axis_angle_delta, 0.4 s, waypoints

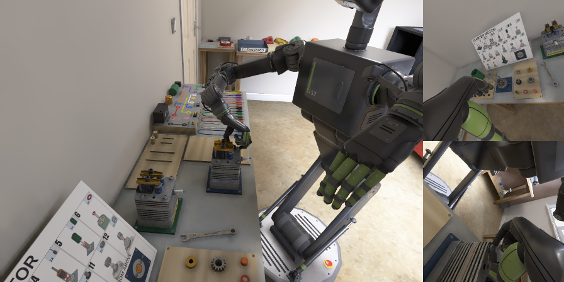R 371 -82 116, 23 39 -89, -85 53 2, 2, tips 17 34 106, 18 59 108, 7 43 74, -10 40 66, -22 39 60. L 405 344 339, 0 0 -100, -100 0 0, 96, tips 15 12 123, 21 -106 124, 4 -106 125, -13 -107 122, -28 -104 102. Base. Camera 780 530 652, -36 -74 -56, -90 43 2

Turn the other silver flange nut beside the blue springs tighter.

right position: 0.2 -0.2 -0.1; rotation: -0.01 0.01 -1.00 17.7; gripper: 0.0; thumb: 0.4 2.1 -1.3; index: 0.5 -2.2 -1.4; middle: 0.0 0.0 -0.5; ring: 0.0 0.0 -0.5; little: 0.1 0.1 -0.3
left position: 0.0 0.0 0.0
base: 0.0 0.0 0.0
